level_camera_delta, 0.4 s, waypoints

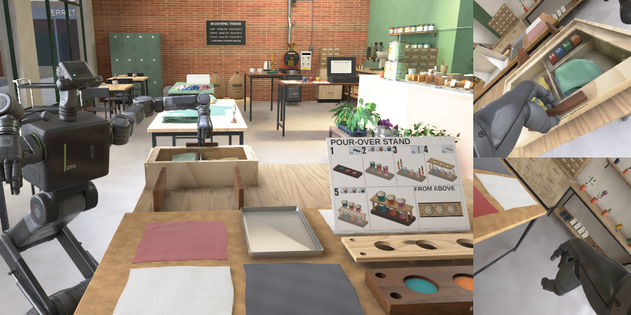R -582 358 1037, 1 100 0, 36 0 -93, 26, tips 16 18 124, 15 75 125, 6 44 74, -10 40 66, -22 39 60. L -174 462 2005, 0 100 0, -9 0 100, 12, tips 15 -30 124, 25 -57 126, 7 -58 125, -10 -43 56, -22 -42 51. Base. Camera 1391, 0 26 97, 100 0 0

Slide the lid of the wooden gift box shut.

R500500500500500500501t500500500i500500500m500500500r500500500l500500500 L500500494500501499488t503474490i497515494m499510495r500500500l500500500 B500500500
